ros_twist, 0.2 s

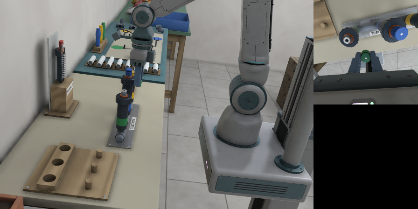R 422 -46 1034, -1 0 -100, -14 -99 0, 22. Camera 390 1003 1469, -3 -90 -44, -99 -2 12

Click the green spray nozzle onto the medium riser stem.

twist: {linear: {x: 0.114, y: 0.099, z: 0.054}, angular: {x: -0.01, y: 0.00, z: 0.11}}
gripper: {position: 0.012}
